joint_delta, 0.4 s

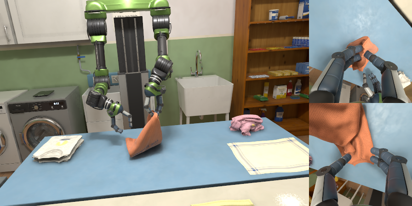R joints 4 7 87 66 -81 87, 573 -94 962, 24 41 -88, -9 -89 -44, 45, tips 0 -31 145, 12 32 146, -12 31 146. L joints -10 34 76 31 -77 125, 714 59 1081, 15 -1 -99, 44 -90 7, 2, tips 0 15 144, 12 -3 147, -12 -4 145. Torso joints 768. Base. Camera 1710 -66 1458, -94 12 -31, 14 99 -6

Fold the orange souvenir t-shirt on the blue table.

R491489515495516512516t500491500i500507500m500508500 L500500501500499500498t500475487i500524486m500518490 B500500500
